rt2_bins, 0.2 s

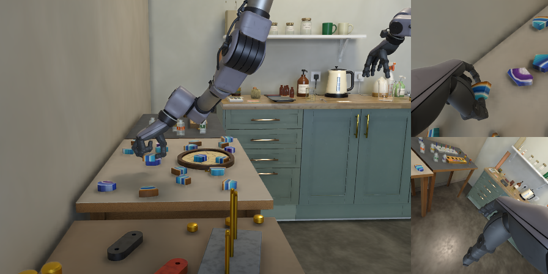R 344 -357 303, 0 0 -100, 100 0 0, 96, tips 15 -12 123, 26 105 124, 5 106 125, -16 106 122, -40 102 103. L 312 537 44, 0 0 -100, -28 -96 0, 19, tips 15 -23 108, 23 -70 109, 5 -44 66, -12 -41 58, -27 -39 53. Base. Camera -933 742 375, 93 -30 -20, -30 -95 0

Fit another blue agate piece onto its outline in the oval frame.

0 128 128 128 128 128 128 0 128 128 128 128 128 128 128 128 128 128 128 128 128 128 128 128 115 133 128 127 70 244 128 128 128 128 128 128 128 128 127 128 128 128 128 128 127 128 128 128
